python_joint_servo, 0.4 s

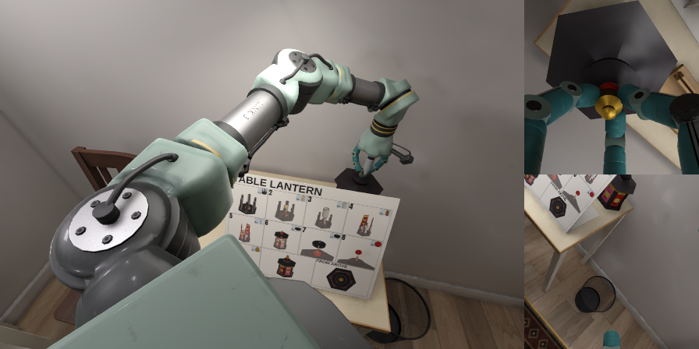R joints 16 61 17 128 -97 96 -142, 380 -262 417, 34 78 -52, 92 -39 2, 142, tips 0 -82 147, 71 41 147, -71 41 147. L joints 92 29 -114 59 -100 85 -150, 628 274 188, 0 0 -100, -89 -46 0, 15, tips 0 14 146, 14 -11 146, -13 -4 146. Torso joints 481. Base. Head 52 47. Camera 75 62 716, 41 54 -73, 79 -61 0
right.servo_j([0.281, 1.065, 0.304, 2.235, -1.695, 1.679, -2.480])
right.gripper.move(0.142)
right.move_thumb(0.000, -0.082, 0.147)
right.move_index(0.071, 0.041, 0.147)
right.move_middle(-0.071, 0.041, 0.147)
left.servo_j([1.611, 0.505, -1.991, 1.024, -1.751, 1.481, -2.625])
left.gripper.move(0.015)
left.move_thumb(0.000, 0.014, 0.146)
left.move_index(0.014, -0.011, 0.146)
left.move_middle(-0.013, -0.004, 0.146)
torso.move(0.481)
base.move(0.000, 0.000, 0.000)
head.move(0.913, 0.821)

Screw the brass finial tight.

right.servo_j([0.279, 1.065, 0.306, 2.236, -1.695, 1.680, -2.481])
left.servo_j([1.616, 0.505, -1.992, 1.027, -1.751, 1.485, -2.631])
left.gripper.move(0.017)
left.move_thumb(0.000, 0.016, 0.146)
left.move_index(0.015, -0.012, 0.146)
left.move_middle(-0.015, -0.004, 0.146)
